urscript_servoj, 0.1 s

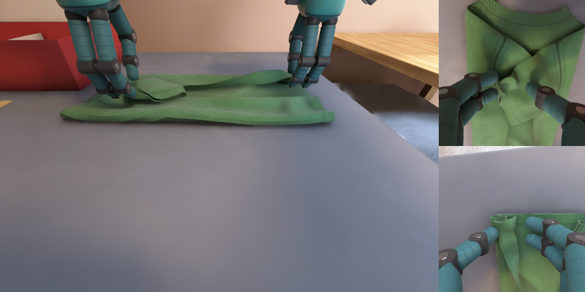R joints 132 54 -120 102 -80 52 68, 542 -141 832, 16 0 -99, -99 1 -16, 33, tips 0 -25 146, 12 25 147, -12 24 147. L joints 139 58 -124 118 -86 50 81, 471 138 844, 15 -1 -99, 99 0 15, 33, tips 0 26 146, 12 -25 147, -12 -25 147. Torso joints 402. Base. Head 0 38. Camera 184 0 941, 79 0 -62, 0 -100 0
servoj([2.3121, 0.9454, -2.0979, 1.7740, -1.4007, 0.9020, 1.1898]) # right
rq_move(189) # right
set_thumb([0.000, -0.025, 0.146]) # right
set_index([0.012, 0.025, 0.147]) # right
set_middle([-0.012, 0.024, 0.147]) # right
servoj([2.4219, 1.0109, -2.1573, 2.0603, -1.5027, 0.8688, 1.4148]) # left
rq_move(188) # left
set_thumb([0.000, 0.026, 0.146]) # left
set_index([0.012, -0.025, 0.147]) # left
set_middle([-0.012, -0.025, 0.147]) # left
set_torso([0.402])
set_base([0.000, 0.000, 0.0000])
set_head([-0.0013, 0.6639])

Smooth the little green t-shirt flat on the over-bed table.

servoj([2.3173, 0.9469, -2.1028, 1.7731, -1.3533, 0.9093, 1.1586]) # right
rq_move(184) # right
set_thumb([0.000, -0.027, 0.146]) # right
set_middle([-0.012, 0.026, 0.147]) # right
servoj([2.4199, 1.0105, -2.1493, 2.0554, -1.4640, 0.8842, 1.3887]) # left
rq_move(183) # left
set_index([0.012, -0.025, 0.146]) # left
set_base([0.000, 0.000, -0.0001])
set_head([-0.0040, 0.6636])
